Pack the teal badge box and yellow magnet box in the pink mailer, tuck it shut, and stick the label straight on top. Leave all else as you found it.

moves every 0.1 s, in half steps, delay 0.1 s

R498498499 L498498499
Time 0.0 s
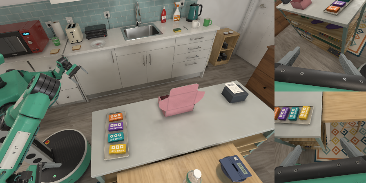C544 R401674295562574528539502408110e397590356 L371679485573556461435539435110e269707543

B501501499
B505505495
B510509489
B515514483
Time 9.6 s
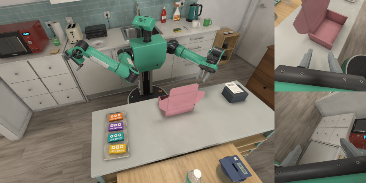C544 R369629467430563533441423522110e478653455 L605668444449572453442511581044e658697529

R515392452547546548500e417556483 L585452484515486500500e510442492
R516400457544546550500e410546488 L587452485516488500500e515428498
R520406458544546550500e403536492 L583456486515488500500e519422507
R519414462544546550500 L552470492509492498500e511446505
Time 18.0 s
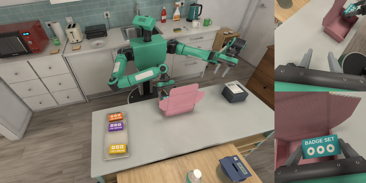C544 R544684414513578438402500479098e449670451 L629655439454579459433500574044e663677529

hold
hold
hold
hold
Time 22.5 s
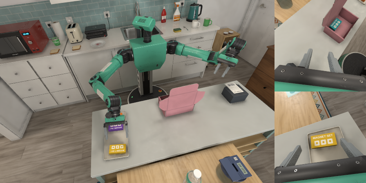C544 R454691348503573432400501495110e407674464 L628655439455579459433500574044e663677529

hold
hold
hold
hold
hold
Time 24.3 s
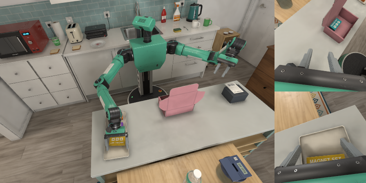C544 R454706340503577437400500496110e416678459 L628655439454579459433500574044e663677529

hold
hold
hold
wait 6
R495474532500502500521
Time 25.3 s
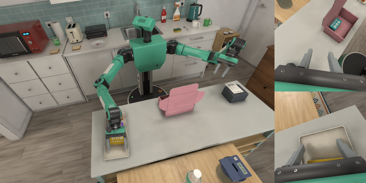C544 R454706340503577437400500496089e416678459 L628655439454579459433500574044e663677529

R491452562
R488452582500504500500
R490472582500504500500
R493488554
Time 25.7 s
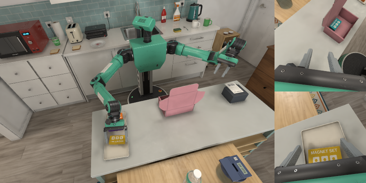C544 R453699351501577436400500498110e406677464 L628655440454579459433500574044e663677529

hold
R499500504
hold
R498502501500502500500
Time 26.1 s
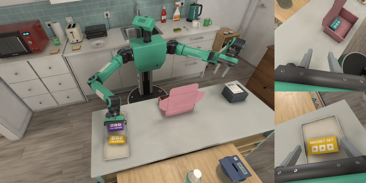C544 R452698357501577436400500499110e401677467 L628655439454579459433500574044e663677529

R498528493
R496552484500502500500
R495544488
R499516498
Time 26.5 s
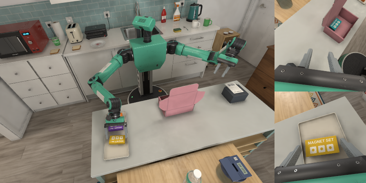C544 R451704355500577437400500500110e402679467 L628655439454579459433500574044e663677529

hold
hold
R499498502500500500479
hold
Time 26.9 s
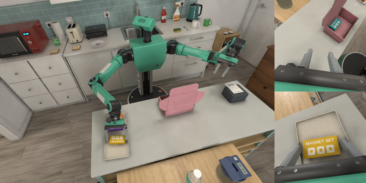C544 R451706355500577436400500500110e402680467 L628655439454579459433500574044e663677529

hold
hold
hold
hold
R505456512e504476495
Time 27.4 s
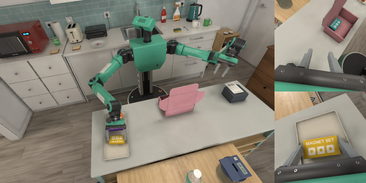C544 R451706355500577437400500500098e402680467 L628655439454579459433500574044e663677529

R514420525
R536426549500498500500
R556462567500494500500
R566476576500492500500
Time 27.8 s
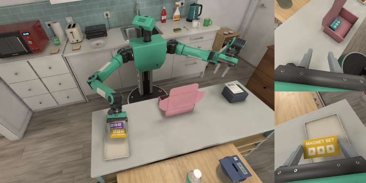C544 R457694362500577436400500499098e401675467 L628655440454579459433500574044e663677529

R569482579502494499500
R571484580502494499500
R571484580500494500500
R571484580500492500500
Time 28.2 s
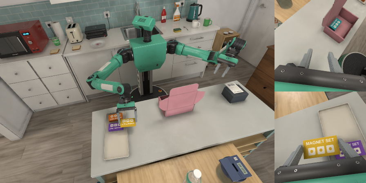C544 R472691378504577436400500494098e400675468 L628655439454579459433500574044e663677529

R573484580502492501500
R573484580502494501500
R571484580500494500500
R575484575500494500500e539490478
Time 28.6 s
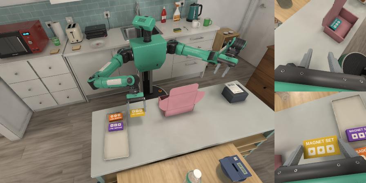C544 R488687395506577437401500490098e403674466 L628655439454579459433500574044e663677529

R581486568500492500500e549488474
R590488558502492501500e565490468
R594490549502494501500e571492468
R598494535500496500500
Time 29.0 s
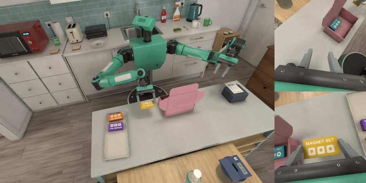C544 R506685408509577437401500484098e413672460 L628655439454579459433500574044e663677529

R601494524501494498500
R603498516501494498500
R605496512498494499500
R605498512498496499500
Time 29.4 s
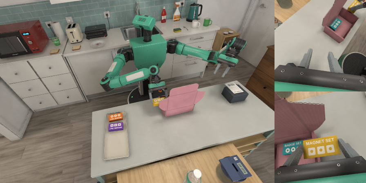C544 R528684412512578438402500481098e432671454 L629655439454579459433500574044e663676529

R596498512498496499500
R560496508
hold
hold
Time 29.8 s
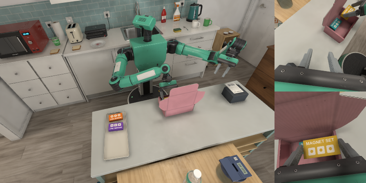C544 R545684413513577438402499479098e450669451 L629656439454579459433500574044e663676529

hold
hold
hold
hold
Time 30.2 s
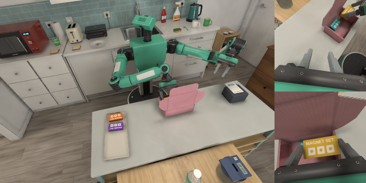C544 R545684413514577438402500479098e449669451 L629655439454579459433500574044e663676529

R496498499
hold
R498498501
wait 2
R534508499
